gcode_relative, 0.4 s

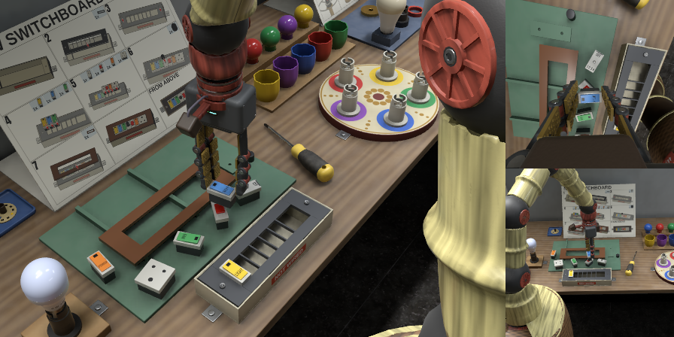R 533 -206 881, 1 0 -100, -96 -29 -1, 43. Camera 27 243 1533, 51 -52 -68, -72 -69 -1

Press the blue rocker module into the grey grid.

G91 G1 X-76.7 Y39.8 Z3.2 A-0.5 B-0.1 C-8.3 S33.9
